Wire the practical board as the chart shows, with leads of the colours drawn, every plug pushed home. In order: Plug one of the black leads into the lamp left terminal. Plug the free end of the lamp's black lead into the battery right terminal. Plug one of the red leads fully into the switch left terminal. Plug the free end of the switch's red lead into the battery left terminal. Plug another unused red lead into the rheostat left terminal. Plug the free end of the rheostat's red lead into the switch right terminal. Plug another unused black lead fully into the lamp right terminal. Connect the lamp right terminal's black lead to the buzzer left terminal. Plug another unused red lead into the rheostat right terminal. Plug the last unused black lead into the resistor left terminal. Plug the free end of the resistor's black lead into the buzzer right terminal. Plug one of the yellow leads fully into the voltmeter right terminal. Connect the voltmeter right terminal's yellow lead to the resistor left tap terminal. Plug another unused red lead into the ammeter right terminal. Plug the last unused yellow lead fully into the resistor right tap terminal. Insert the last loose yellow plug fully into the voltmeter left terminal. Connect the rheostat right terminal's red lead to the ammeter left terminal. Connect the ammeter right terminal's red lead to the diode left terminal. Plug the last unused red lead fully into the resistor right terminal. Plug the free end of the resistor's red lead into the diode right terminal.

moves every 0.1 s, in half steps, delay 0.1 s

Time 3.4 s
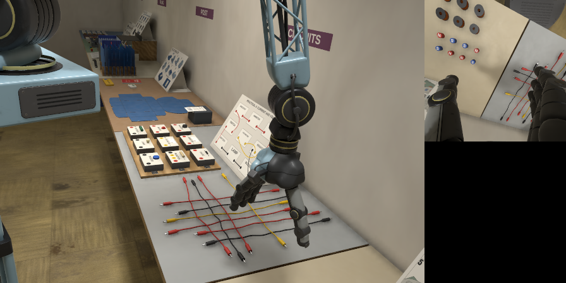C523 R542609419501600500433500574153t500408676i530590678m500590678r470590678e503432419

hold
B500500502
B500500507
B500500515
B500500522
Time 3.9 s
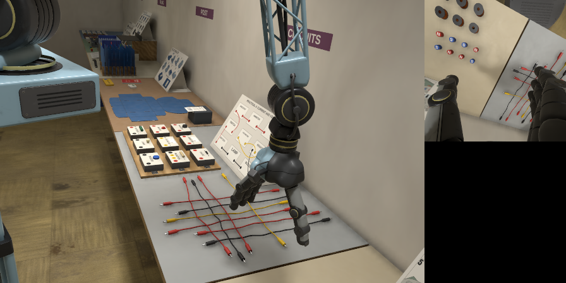C523 R542609422500600500432500573153t500408676i530590678m500590678r470590678e503432421

R500500503 B500500530
B500500537
B500500543
R499500502 B500500549
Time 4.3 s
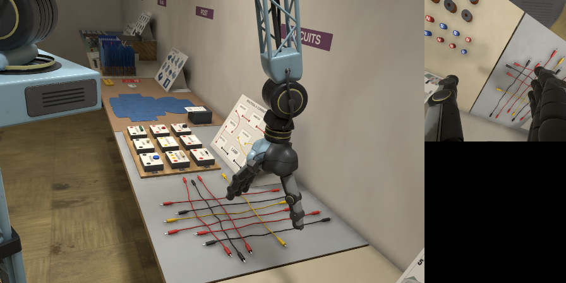C523 R541609438500600500425500566153t500408676i530590678m500590678r470590678e501432432

B500500556
B500500561
R499498502 B500500566
B500500570
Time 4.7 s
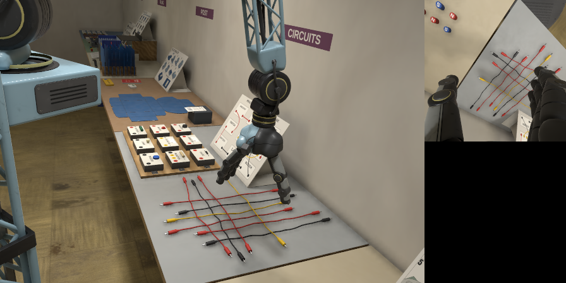C523 R534609464500600500414500552153t500408676i530590678m500590678r470590678e497432451

B500500573
R499500502 B500500576
B500500579
B500500581
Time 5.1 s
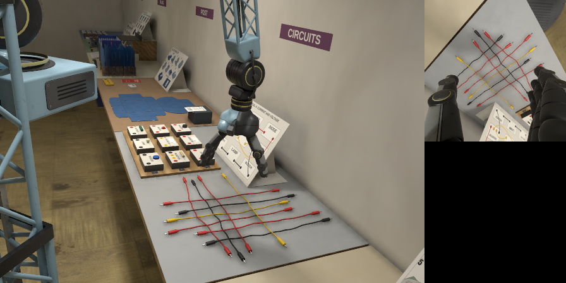C523 R520609494500600500405500531153t500408676i530590678m500590678r470590678e486432474

B500500582
B500500582
B500500581
B500500580
